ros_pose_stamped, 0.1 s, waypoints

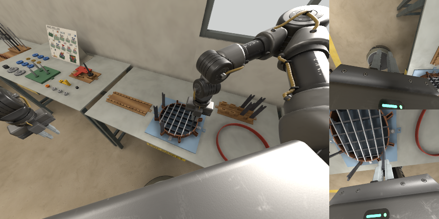R 387 -247 204, 0 -1 -100, -55 -83 1, 6. L 462 400 223, 0 0 -100, 59 -81 0, 18. Base. Head -15 53. Camera 122 -19 694, 58 -16 -80, -26 -97 0
right_pose: {position: {x: 0.3870, y: -0.2471, z: 0.2040}, orientation: {x: 0.957, y: -0.289, z: 0.001, w: 0.003}}
right_gripper: {position: 0.0058}
left_pose: {position: {x: 0.4621, y: 0.3995, z: 0.2231}, orientation: {x: 0.951, y: 0.310, z: -0.001, w: 0.001}}
left_gripper: {position: 0.0176}
base: {forward: 0.0000, left: 0.0000, turn_left: 0.000}
head: {pan: -0.262, tilt: 0.925}

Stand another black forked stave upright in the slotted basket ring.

right_pose: {position: {x: 0.3735, y: -0.2051, z: 0.2028}, orientation: {x: 0.979, y: -0.205, z: 0.001, w: 0.003}}
right_gripper: {position: 0.0000}
left_pose: {position: {x: 0.4619, y: 0.3997, z: 0.2229}, orientation: {x: 0.951, y: 0.310, z: -0.001, w: 0.001}}
